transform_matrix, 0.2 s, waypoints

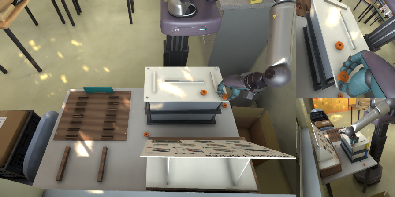R 414 187 257, 0 0 -100, -71 -70 -1, 21, tips 15 29 124, 24 65 126, 6 64 125, -10 40 65, -21 39 59. Base. Camera 887 -116 917, -57 -7 -82, -3 100 -6
matrix: 0.702 -0.712 0.004 0.414 -0.712 -0.702 0.003 0.187 0.000 -0.005 -1.000 0.257; gripper: 0.021; thumb: 0.015 0.029 0.124; index: 0.024 0.065 0.126; middle: 0.006 0.064 0.125; ring: -0.010 0.040 0.065; little: -0.021 0.039 0.059
base: 0.000 0.000 0.000

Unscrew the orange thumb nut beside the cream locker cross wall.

matrix: 0.984 -0.179 0.000 0.415 -0.179 -0.984 0.003 0.187 -0.001 -0.003 -1.000 0.257; gripper: 0.005; thumb: 0.017 0.047 0.118; index: 0.022 0.054 0.123; middle: 0.006 0.055 0.122; ring: -0.010 0.040 0.062; little: -0.021 0.039 0.056
